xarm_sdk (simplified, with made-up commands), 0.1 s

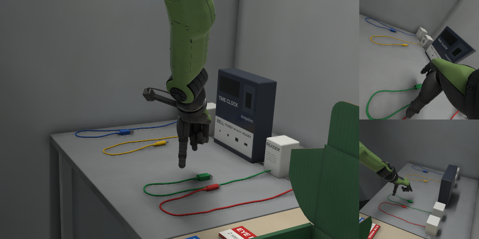R 301 -464 76, 0 0 -100, 100 1 0, 71, tips 15 -12 123, 15 105 124, 6 43 74, -10 40 66. Base. Camera -751 -728 484, 92 25 -29, 28 -96 4
arm.set_servo_cartesian([300.7, -464.0, 76.3, 179.9, 0.2, 90.4])
arm.set_gripper_position(632)
arm.move_thumb(15.1, -12.0, 123.1)
arm.move_index(15.3, 105.2, 123.9)
arm.move_middle(6.0, 43.5, 74.2)
arm.move_ring(-9.9, 40.0, 66.0)
base.move(0.0, 0.0, 0.0)

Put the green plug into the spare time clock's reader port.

arm.set_servo_cartesian([302.0, -466.5, 73.5, 178.7, 2.9, 94.5])
arm.set_gripper_position(481)
arm.move_thumb(15.1, 0.0, 124.7)
arm.move_index(15.3, 93.1, 125.6)
arm.move_middle(5.9, 43.2, 74.6)
arm.move_ring(-10.0, 40.3, 66.1)
